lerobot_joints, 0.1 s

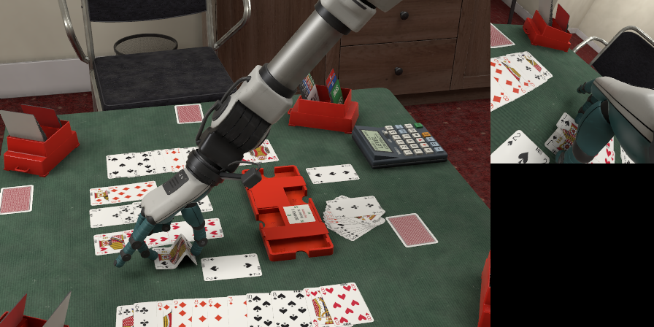R joints -21 65 -18 81 -60 -13 72, 1035 40 15, 7 1 -100, 98 18 7, 79, tips 14 3 122, 23 126 113, 3 68 125, -10 40 66. Camera 1094 1007 735, -16 -85 -50, -98 19 0
{"j1.pos": -20.5, "j2.pos": 64.7, "j3.pos": -18.4, "j4.pos": 81.0, "j5.pos": -59.6, "j6.pos": -12.6, "j7.pos": 71.6, "grip.pos": 82, "thumb_x.pos": 13.8, "thumb_y.pos": 3.4, "thumb_z.pos": 121.9, "index_x.pos": 23.2, "index_y.pos": 126.4, "index_z.pos": 113.4, "middle_x.pos": 3.1, "middle_y.pos": 67.8, "middle_z.pos": 124.7, "ring_x.pos": -10.2, "ring_y.pos": 40.3, "ring_z.pos": 66.3}

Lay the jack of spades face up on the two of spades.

{"j1.pos": -21.8, "j2.pos": 65.6, "j3.pos": -20.5, "j4.pos": 81.1, "j5.pos": -56.6, "j6.pos": -14.2, "j7.pos": 70.5, "grip.pos": 66, "thumb_x.pos": 13.9, "thumb_y.pos": 4.5, "thumb_z.pos": 121.9, "index_x.pos": 23.2, "index_y.pos": 126.4, "index_z.pos": 113.4, "middle_x.pos": 3.4, "middle_y.pos": 61.8, "middle_z.pos": 123.7, "ring_x.pos": -10.2, "ring_y.pos": 40.3, "ring_z.pos": 66.6}
